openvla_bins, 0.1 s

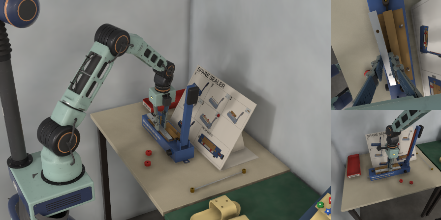R -21 62 2088, -5 81 58, 87 -25 42, 17. Camera 1979, 0 -87 -50

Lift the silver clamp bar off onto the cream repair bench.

128 126 127 125 129 126 0
